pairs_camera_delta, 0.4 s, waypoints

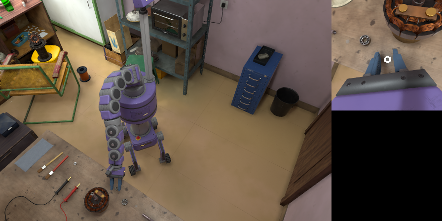R -289 447 1380, -6 98 21, -99 -8 9, 35. Base. Camera 1653, -1 -60 -80

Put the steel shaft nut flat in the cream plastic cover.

position x=+1 y=+5 z=+7 rotation rx=+0.6 ry=-0.7 rz=-0.1 | base forward=+0 left=+0 turn_left=+0.0
